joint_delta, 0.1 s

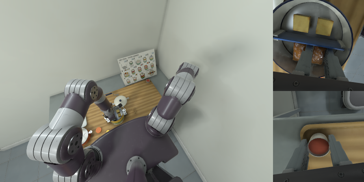R joints 61 38 55 86 -18 1 -47, 203 -446 34, -1 0 -100, -9 100 0, 43. L joints -33 25 52 99 -4 3 125, 298 36 98, 0 0 -100, -100 3 0, 28. Torso joints 822. Base. Camera 4 -34 884, 47 -24 -85, -45 -89 0

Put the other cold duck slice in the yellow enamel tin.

R500500500500500500500497 L507493483504516521477500 B500500500
